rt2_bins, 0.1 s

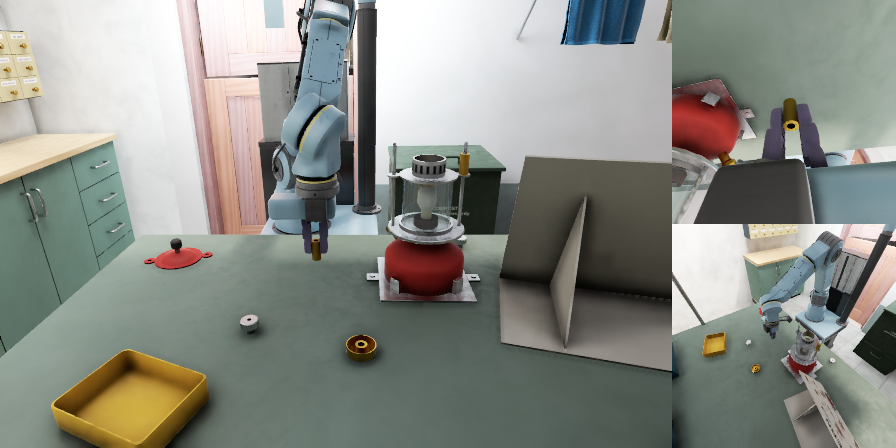R 536 105 95, 1 1 -100, 0 -100 -1, 14. Base. Camera 1184 180 405, -92 -7 -39, -6 100 -3

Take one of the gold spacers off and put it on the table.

0 130 123 113 128 128 128 255 128 128 128
